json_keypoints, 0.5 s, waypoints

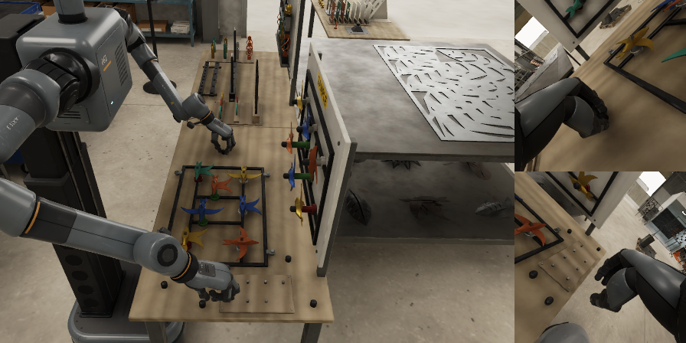R 421 -442 131, 2 0 -100, 99 17 2, 26, tips 16 25 124, 25 68 125, 6 68 124, -13 40 66. L 390 315 19, 5 0 -100, -98 17 -5, 11, tips 16 -32 123, 25 -59 125, 6 -58 124, -13 -40 63. Base. Camera 485 -966 913, 3 79 -62, 100 -1 4
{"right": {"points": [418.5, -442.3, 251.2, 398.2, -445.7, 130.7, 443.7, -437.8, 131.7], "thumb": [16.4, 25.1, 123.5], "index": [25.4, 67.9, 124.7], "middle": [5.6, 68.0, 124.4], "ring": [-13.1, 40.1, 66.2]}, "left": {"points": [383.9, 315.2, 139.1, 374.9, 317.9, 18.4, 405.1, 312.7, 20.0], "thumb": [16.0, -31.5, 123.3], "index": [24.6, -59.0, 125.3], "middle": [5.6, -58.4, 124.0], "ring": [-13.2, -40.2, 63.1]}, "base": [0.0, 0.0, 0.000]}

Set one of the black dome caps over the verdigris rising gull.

{"right": {"points": [418.4, -442.5, 251.3, 397.8, -445.9, 130.9, 443.8, -438.0, 131.8], "thumb": [16.3, 25.3, 123.5], "index": [25.8, 67.4, 124.7], "ring": [-13.3, 39.9, 66.0]}, "left": {"points": [358.9, 260.0, 184.0, 355.0, 261.8, 63.7, 374.9, 260.5, 64.7], "thumb": [17.7, -40.5, 121.3], "index": [23.5, -52.2, 123.0], "middle": [5.6, -55.9, 123.1], "ring": [-13.2, -40.8, 58.1]}}
